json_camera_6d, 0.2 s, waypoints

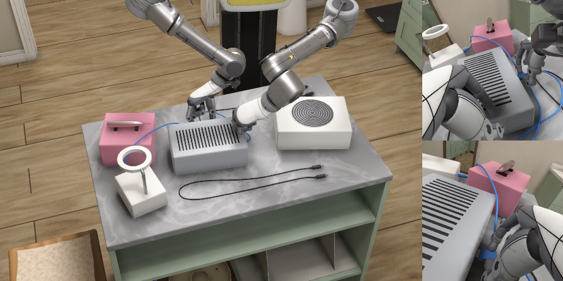R -29 -49 1932, 3 90 43, -99 8 -8, 3, tips 18 37 121, 23 64 124, 7 48 67, -11 47 60. L 103 -45 1830, -2 44 90, 96 -24 13, 6, tips 16 -34 134, 17 -66 136, 7 -47 80, -11 -43 72. Base. Camera 1338, -3 -72 -69
{"right": {"position": [-0.029, -0.049, 1.932], "rotation": [0.107, 0.421, -0.901, -0.994, 0.076, -0.082], "gripper": 0.003, "thumb": [0.018, 0.037, 0.121], "index": [0.023, 0.064, 0.124], "middle": [0.007, 0.048, 0.067], "ring": [-0.011, 0.047, 0.060]}, "left": {"position": [0.103, -0.045, 1.830], "rotation": [-0.273, -0.864, 0.422, 0.962, -0.238, 0.135], "gripper": 0.006, "thumb": [0.016, -0.034, 0.134], "index": [0.017, -0.066, 0.136], "middle": [0.007, -0.047, 0.080], "ring": [-0.011, -0.043, 0.072]}, "base": [0.000, 0.000, 0.000]}

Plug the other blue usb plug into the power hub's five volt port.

{"right": {"position": [-0.027, -0.044, 1.929], "rotation": [0.107, 0.420, -0.901, -0.994, 0.077, -0.082], "gripper": 0.000, "thumb": [0.019, 0.060, 0.113], "index": [0.023, 0.042, 0.111], "middle": [0.007, 0.048, 0.067], "ring": [-0.011, 0.047, 0.060]}, "left": {"position": [0.104, -0.041, 1.834], "rotation": [-0.275, -0.865, 0.419, 0.961, -0.243, 0.130], "gripper": 0.009, "thumb": [0.016, -0.034, 0.134], "index": [0.015, -0.072, 0.137], "middle": [0.007, -0.047, 0.081], "ring": [-0.011, -0.044, 0.072]}, "base": [0.000, 0.000, 0.000]}
